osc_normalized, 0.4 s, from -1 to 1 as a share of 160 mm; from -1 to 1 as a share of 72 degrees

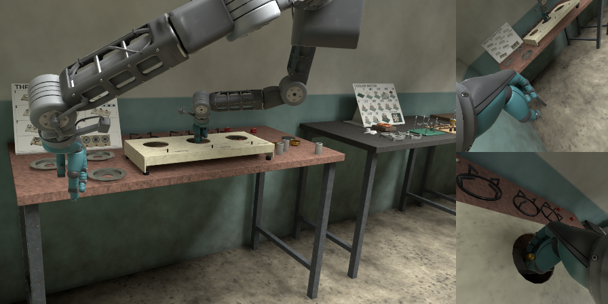R 451 -352 57, 0 0 -100, 19 -98 0, 17, tips 14 30 124, 24 62 125, 6 63 125, -10 42 60. L 464 537 178, -1 0 -100, -42 91 0, 27, tips 15 -26 125, 24 -68 125, 6 -68 125, -10 -40 66. Base. Camera 30 1212 490, 17 -95 -27, -98 -20 6

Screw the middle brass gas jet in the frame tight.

[-0.007, -0.001, -0.021, 0.000, 0.001, 0.449, 0.61, 0.000, 0.000, 0.000, -0.001, 0.004, 0.006, 0.000, 0.005, 0.006, 0.000, -0.005, 0.026, 0.000, 0.000, 0.000, 0.000, 0.000, 0.000, 0.44, 0.000, 0.000, 0.000, 0.000, 0.000, 0.000, 0.000, 0.000, 0.000, 0.000, 0.000, 0.000, 0.000, 0.000, 0.000]
